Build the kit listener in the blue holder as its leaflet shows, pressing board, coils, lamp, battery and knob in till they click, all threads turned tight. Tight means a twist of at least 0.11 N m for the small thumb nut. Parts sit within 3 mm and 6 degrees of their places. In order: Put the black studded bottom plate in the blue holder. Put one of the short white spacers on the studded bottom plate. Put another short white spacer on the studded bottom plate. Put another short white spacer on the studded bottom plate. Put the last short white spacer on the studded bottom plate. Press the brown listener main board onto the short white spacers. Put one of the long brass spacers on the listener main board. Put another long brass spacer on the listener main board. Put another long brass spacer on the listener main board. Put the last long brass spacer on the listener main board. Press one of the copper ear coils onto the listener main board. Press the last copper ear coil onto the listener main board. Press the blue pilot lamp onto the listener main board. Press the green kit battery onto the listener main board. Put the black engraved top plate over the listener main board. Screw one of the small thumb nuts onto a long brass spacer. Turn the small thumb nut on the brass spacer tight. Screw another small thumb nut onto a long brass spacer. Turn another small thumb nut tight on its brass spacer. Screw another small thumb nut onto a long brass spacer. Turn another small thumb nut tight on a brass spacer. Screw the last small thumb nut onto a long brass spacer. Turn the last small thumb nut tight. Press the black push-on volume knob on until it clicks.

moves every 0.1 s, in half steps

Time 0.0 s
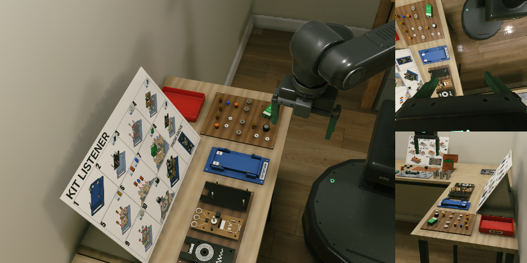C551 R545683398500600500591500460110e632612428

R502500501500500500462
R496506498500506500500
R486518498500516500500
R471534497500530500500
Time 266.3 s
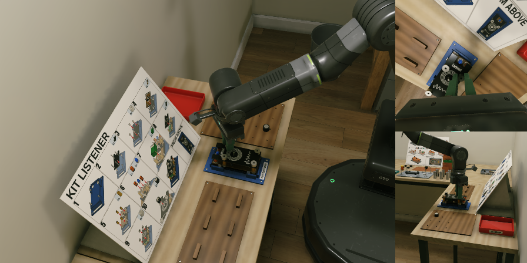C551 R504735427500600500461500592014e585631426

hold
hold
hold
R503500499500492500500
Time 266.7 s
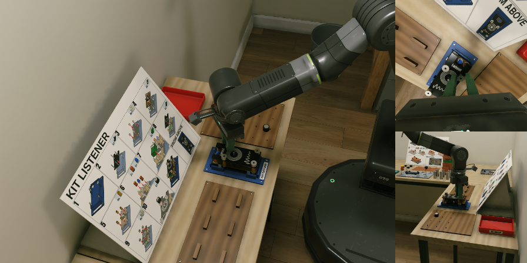C551 R504735427500600500461500592021e585631426

R503500499500450500500
R503498499500406500500
R502498501499386502500
R502498501499380502500
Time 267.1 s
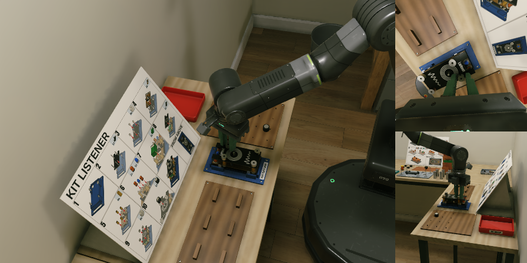C551 R504735427500600500423500564021e585631426

R504498502500380500500
R502498501500382500500
R502498501500382500500
R502498501500382500500
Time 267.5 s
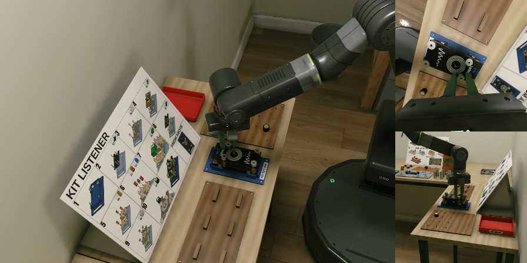C551 R504735427500600500405500469021e585631426

R503498499500380500500
R503500499500380500500
R502500501500382500500
R502498501500382500500
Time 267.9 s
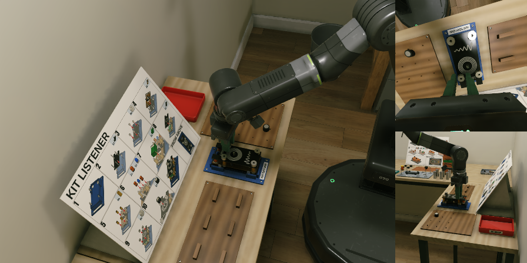C551 R504735427500600500455500411021e585631426

R502498501500382500500
R503498499500382500500
R503498499500380500500
R502498501499380502500
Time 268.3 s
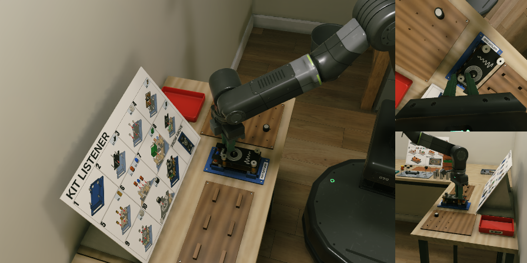C551 R504735427500600500552500414021e585631425

R502498501499382502500
R502498501500382500500
R502498501500382500500
R502500501500382500500
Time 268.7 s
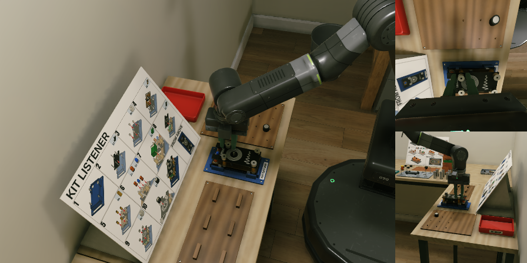C551 R504735427500600500599500487021e585631426

R502498501502380501500
R503498499502380501500
R503498499500382500500
R502498501498382499500
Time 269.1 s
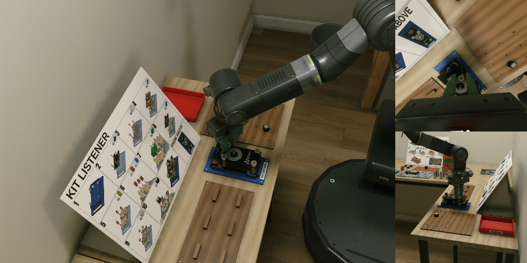C551 R504735427500600500572500570021e585631425

R502498501500382500500
R502500501499390502479
R503498499499430502500
R502498501500474500500
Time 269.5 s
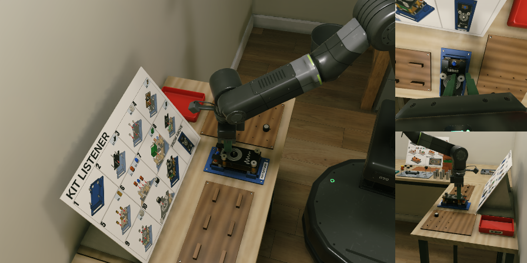C551 R504735427500600500506500600018e585631426

hold
R502498501500510500500
R502498501500552500500
R502498501500594500500
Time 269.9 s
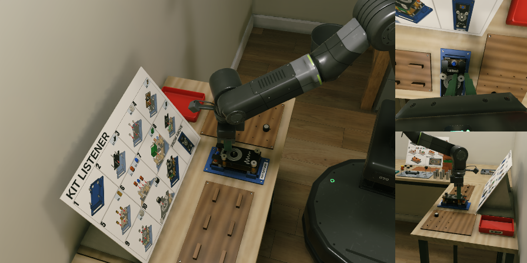C551 R504735427500600500520500598015e585631426

R502498501500614500500
R502498501500618500500
R502498501500620500500
R502498501500620500500
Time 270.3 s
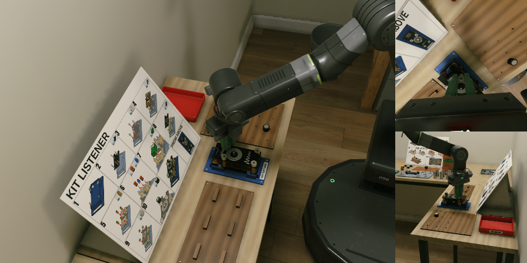C551 R504735427500600500588500547015e585631426

R502498501500618500500
R502498501500618500500
R502498501500618500500
R502498501500620500500
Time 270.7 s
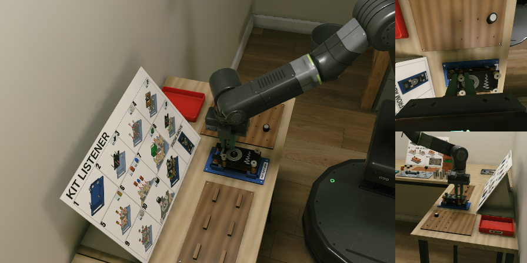C551 R504735427500600500592500460015e585631426

R502498501500620500500
R502498501500618500500
R502498501500618500500
R502498501500620500500
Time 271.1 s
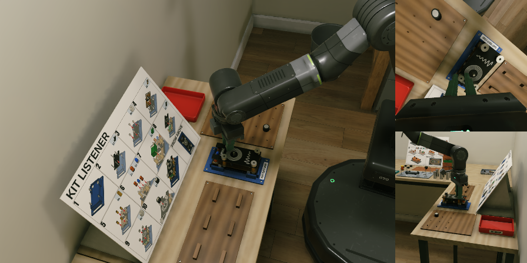C551 R504735427500600500526500403015e585631426

R502498501500620500500
R502498501500618500500
R502498501500618500500
R502498501500618500500
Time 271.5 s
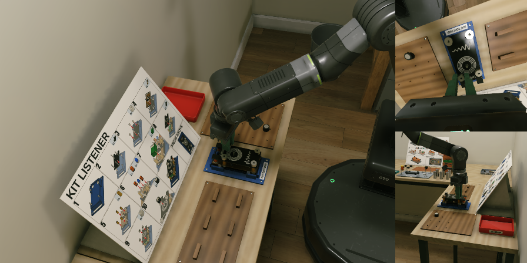C551 R504735427500600500441500419015e585631426

R502498501500618500500
R502498501500620500500
R502498501500620500500
R502498501500618500500
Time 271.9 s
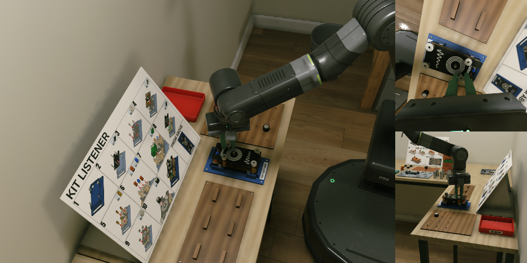C551 R504735427500600500401500485015e585631426

R502498501500618500500
R502498501500620500500
R502498501500620500500
R502498501500610500500
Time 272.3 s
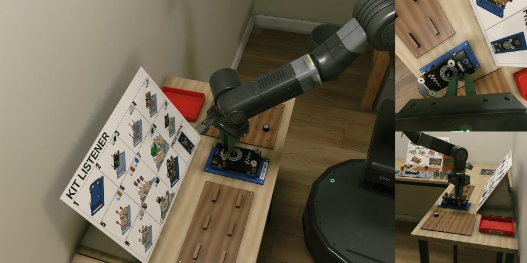C551 R504736427500600500435500576015e585631426

R502498501500568500500
R502498501500524500500
hold
hold
